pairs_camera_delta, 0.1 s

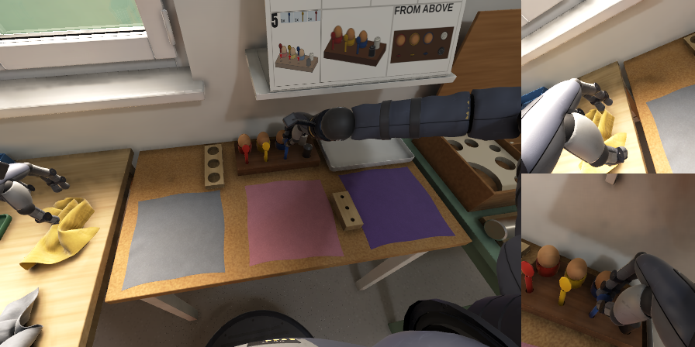R 84 -101 700, -29 50 82, -11 -87 49, 1, tips 15 36 125, 24 53 126, 7 53 126, -10 43 55, -22 42 51. L -411 56 459, 16 56 81, 34 74 -58, 65, tips 15 -7 124, 24 -87 125, 6 -87 125, -10 -40 66, -21 -39 59. Base. Head -10 52. Camera 609, 0 -62 -79

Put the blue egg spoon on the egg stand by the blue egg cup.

R: position x=+0 y=+3 z=+6 rotation rx=-0.9 ry=+0.2 rz=-0.2 grip=-1 thumb thumb_x=+1 thumb_y=+12 thumb_z=-3 index index_x=-2 index_y=-7 index_z=-2 middle middle_x=-1 middle_y=-6 middle_z=-3 ring ring_x=+0 ring_y=+0 ring_z=+0 little little_x=+0 little_y=+0 little_z=+0 | L: position x=+0 y=+0 z=+0 grip=+1 thumb thumb_x=+0 thumb_y=+1 thumb_z=+0 index index_x=+0 index_y=+0 index_z=+0 middle middle_x=+0 middle_y=+0 middle_z=+0 ring ring_x=+0 ring_y=+0 ring_z=+0 little little_x=+0 little_y=+0 little_z=+0
